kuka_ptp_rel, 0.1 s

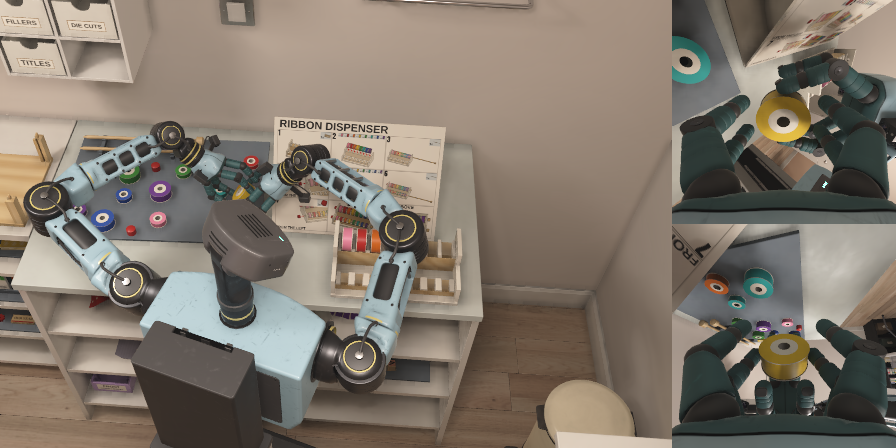R joints 104 5 -101 72 -46 52 46, 473 178 160, -10 66 -74, -99 -14 0, 66, tips 19 -41 131, 19 41 131, -19 34 132, -19 -34 132. L joints 112 74 -108 106 -43 64 -60, 469 202 174, 11 -73 -67, 10 -66 74, 70, tips 19 43 131, 19 -43 131, -19 -43 131, -19 43 131. Torso joints 571. Base. Camera -611 -408 1544, 60 20 -77, 35 -94 2

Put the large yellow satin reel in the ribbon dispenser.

R: PTP_REL {A1 0.26, A2 0.31, A3 -0.15, A4 0.35, A5 -0.11, A6 0.18, A7 0.13}
R: GRIP(66.7)
L: PTP_REL {A1 0.55, A2 0.73, A3 0.55, A4 -0.93, A5 0.13, A6 2.02, A7 -0.37}
